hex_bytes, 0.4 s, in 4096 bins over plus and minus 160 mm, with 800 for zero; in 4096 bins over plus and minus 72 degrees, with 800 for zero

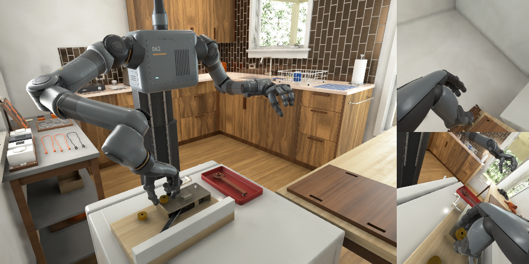R -117 401 590, 1 100 -2, 72 1 69, 35, tips 17 21 123, 26 73 125, 6 74 125, -13 41 67. L 310 227 874, 16 65 -74, -13 76 64, 48, tips 17 -15 124, 26 -79 125, 6 -79 125, -13 -40 66. Camera 482, -1 33 94, 100 4 0

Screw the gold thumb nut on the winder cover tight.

7F880182F7FE8023CCA108008008008008008008008008008008008007FE8017FF800800800808800800800800800800800800800800800800
